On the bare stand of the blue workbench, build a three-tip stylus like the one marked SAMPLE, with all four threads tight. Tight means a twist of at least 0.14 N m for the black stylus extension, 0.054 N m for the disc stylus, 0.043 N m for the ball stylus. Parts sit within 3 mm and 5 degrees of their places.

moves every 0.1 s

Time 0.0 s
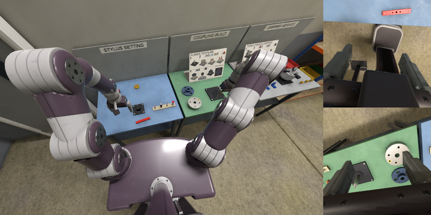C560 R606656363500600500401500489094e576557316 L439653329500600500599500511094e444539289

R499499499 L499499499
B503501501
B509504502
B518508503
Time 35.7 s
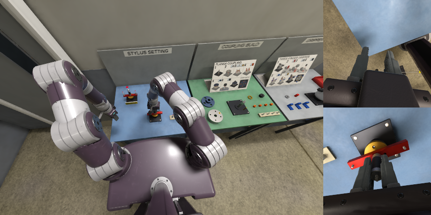C560 R483707358500600500401500516019e503590329 L416680329500600501588500453034e426558305

R501501498500552499500
R501501498500553499500
R501501498500553499500
R501501498500553499500
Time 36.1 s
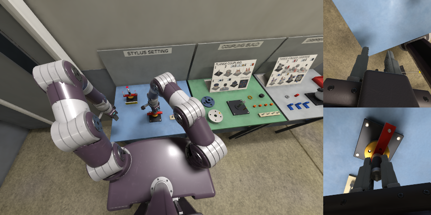C560 R483707358500600500443500582019e503590328 L416680329500600500588500453034e426558305

R500501498500553499500
R500501498500553499500
R500501499500552499500
R500501499500552499500
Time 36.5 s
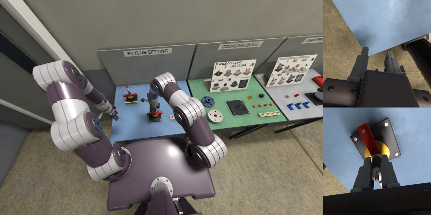C560 R483707358500600500521500598019e503590328 L416680329500600501588500453034e426558305

R500501499500553499500
R500501499500549499514
R500501499500530499509e497500503 Le500500499
hold
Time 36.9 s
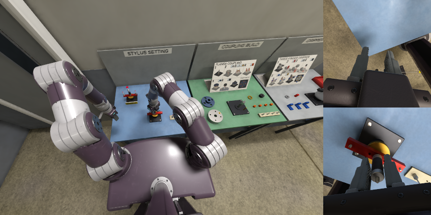C560 R483708357500600500570500571028e503591328 L416681329500600500588500453034e427559304

R501500499500501500500
R502499499500496500500
R502498499500477500500
R501499499500456501500
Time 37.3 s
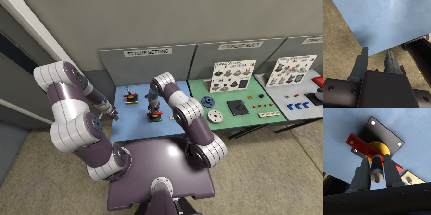C560 R483708357500600500551500586028e503591329 L416681329500600501588500453034e427559304

R501499499500447501500
R501499499500446500500
R501499499500446500500
R501499499499446500500
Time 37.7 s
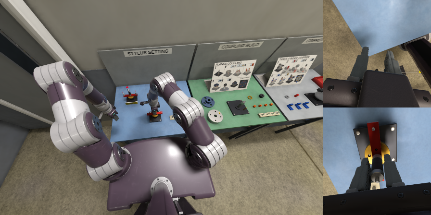C560 R484708357500600500471500596028e503591329 L416681329500600500588500453034e427559304

R501499499499446500500
R501500499500445500500
R501500500500446501500
R501499499499446500500
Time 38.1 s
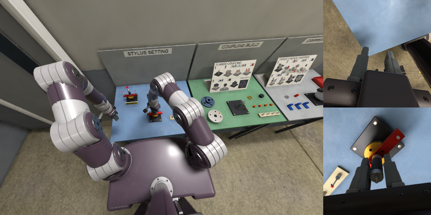C560 R483709358500600500409500542028e503591329 L416681329500600500588500453034e427559304

R501499499499446500500
R501499499500446500500
R501499499500446500500
R501499499499446500500
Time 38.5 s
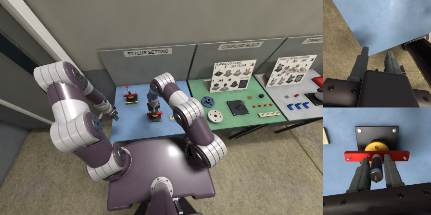C560 R483708357500600500408501460028e503591328 L416681329500600500588500453034e427559304

R501500499499446500500
R501500499500446501500
R501499499500446501500
R501499499500446500500
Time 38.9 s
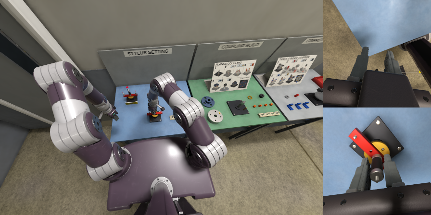C560 R483709357500600500468500405028e503591328 L416681329500600500588500453034e427559304

R501499499500447500500
R501499499500446500500
R501499500500446500500
R501499499500445500500
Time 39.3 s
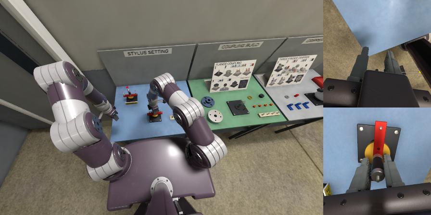C560 R483709358500600500549500413028e503591328 L416681329500600500588500453034e427559304

R502499499500446500500
R501499499500446500500
R501499499499446500500
R501499499499446501500
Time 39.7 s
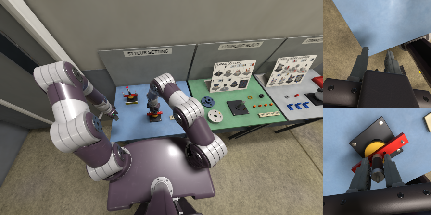C560 R483709357501600500598499479028e503591328 L416681329500600500588500453034e427559304

R501499500500447501500
R501499500500451500500
R501499499500469500500
hold
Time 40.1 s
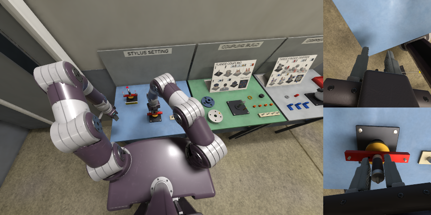C560 R483709357501600500593499536028e503591328 L416681329500600500588500453034e427559304

R501499499500499501500
hold
R501499499500500500500
hold
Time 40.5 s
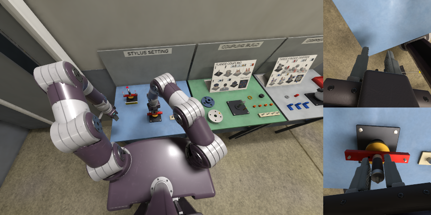C560 R483708357500600500593500536028e503591328 L416681329500600500588500453034e427559304

hold
R501499499500500500472
hold
hold
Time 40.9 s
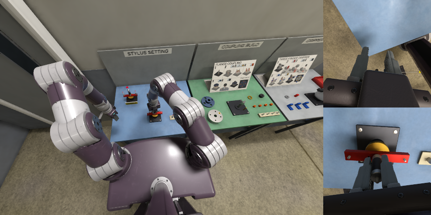C560 R483708357500600500593500536019e503591328 L416681329500600500588500453034e426559304

hold
R500499499501504500500
R500499499501524500500
R500499499501544500500
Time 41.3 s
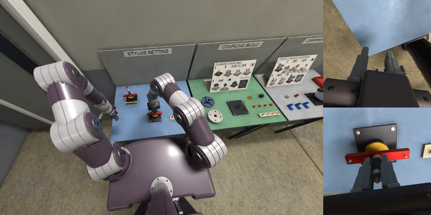C560 R483708357500600500599500512019e503591328 L416681329500600500588500453034e426559304

R500499499501552500500
R500499499501555500500
R500499499501555499500
R500499499501555499500
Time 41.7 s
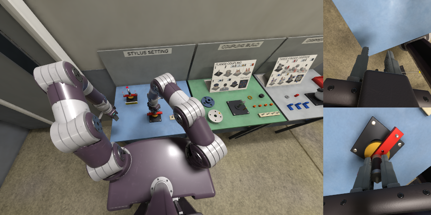C560 R483708357499600500576500435019e503591328 L416681329500600500588500453034e426559304

R500499499501555499500
R500499500501554499500
R500499500501555499500
R500499500500555498500
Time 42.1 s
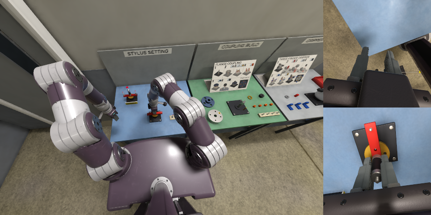C560 R483709358499600500502500400019e503591328 L416681329500600501588500453034e426559304

R500499500500554499500
R500499500500554499500
R500499500500555499500
R500499500500555499500
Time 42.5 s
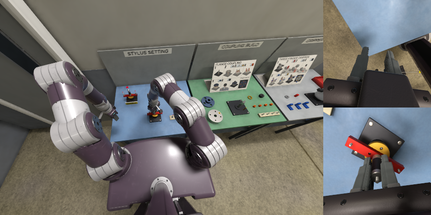C560 R483709358500600500427500431019e503591328 L416681329500600500588500453034e426559305

R500499500500555499500
R500499500500554499500
R500499500500555499500
R500499500500555499500
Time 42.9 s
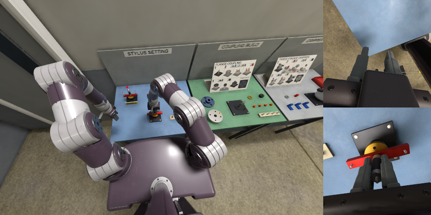C560 R483709358500600500400500508019e503591328 L416681329500600500588500453034e426559305

R500499500500555499500
R500499500500555499500
R501499500500555499500
R501499500500554500500
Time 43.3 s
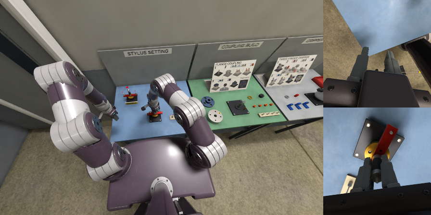C560 R483709358500600500439500579019e503591328 L416681329500600500588500453034e426559305

R501499500500554499500
R501499500500555499500
R501499500500555500500
R501499500500554499500
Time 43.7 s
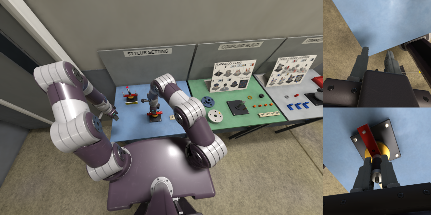C560 R483709358500600500519500598019e503592328 L416681329500600500588500453034e427559305

R501499500500554499500
R501499500500550500514
R501499500500531499509
hold
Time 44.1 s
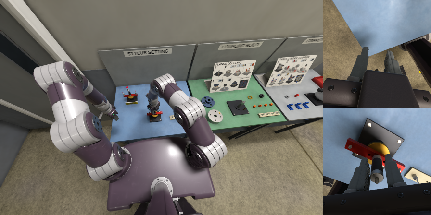C560 R483709358500600500570500571028e503592328 L416681329500600500588500453034e427559304

R501499498500501500500
R501499498500496500500
R501499499500477500500
R501499499500456501500
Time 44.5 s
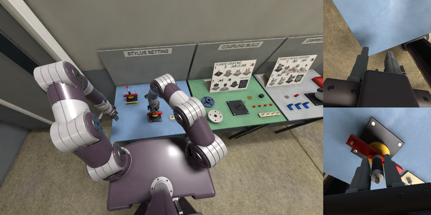C560 R483709358500600500551500586028e503592328 L416681329500600500588500453034e427559304

R501499499500447501500
R501499499500446500500
R501499499500446500500
R501499499499446500500
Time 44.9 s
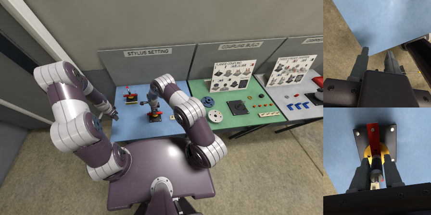C560 R483708358500600500470500595028e503591327 L416681329500600500588500453034e427559304

R502499499499446500500
R502499499500446501500
R501499499500446501500
R501500499500446500500
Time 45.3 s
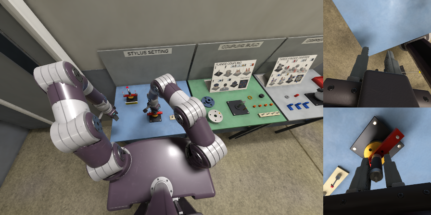C560 R483708358500600500409500542028e503591328 L416681329500600500588500453034e427559304

R501500499499446500500
R501499499499445500500
R501499499500446500500
R501499499500446500500
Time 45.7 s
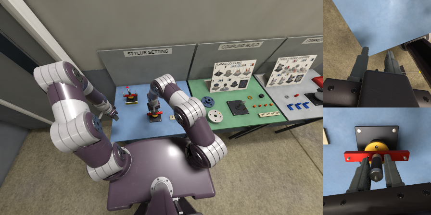C560 R483709357500600500408500461028e503592327 L416681329500600500588500453034e427559304

R501499499500446500500
R501499499500446500500
R501499499500446500500
R501499499500445500500
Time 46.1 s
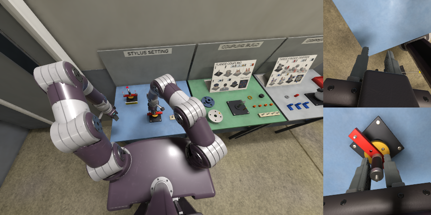C560 R483709358500600500468501405028e503592327 L416681329500600500588500453034e427559304

R501499499499446500500
R501499499499446500500
R502499499500447501500
R502499499500446501500
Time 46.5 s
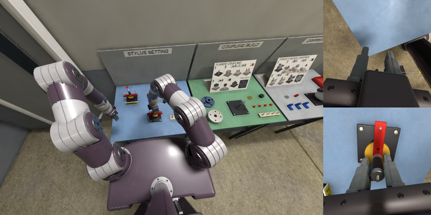C560 R483708357500600500549500413028e504592327 L416681329500600500588500453034e427559304

R501499499500446500500
R501499499500446500500
R501500499500446500500
R501499500500445500500
